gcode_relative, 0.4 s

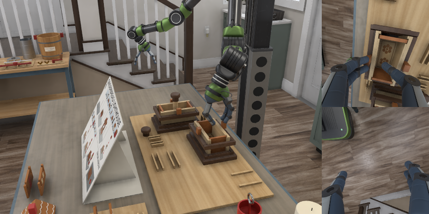R 568 -398 -14, 0 0 -100, 100 0 0, 126, tips 0 -75 146, 12 74 147, -12 74 147. L 259 802 134, -11 -5 -99, 95 28 -12, 28, tips 0 23 146, 12 -23 146, -12 -22 146. Base. Camera 480 1823 699, -1 -90 -44, -100 2 -4

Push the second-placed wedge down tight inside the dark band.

T1 G91 G1 X-0.3 Y-1.3 Z-0.3
T2 G91 G1 X1.0 Y-1.3 Z-12.1 A0.0 B0.0 C0.0 S28.7
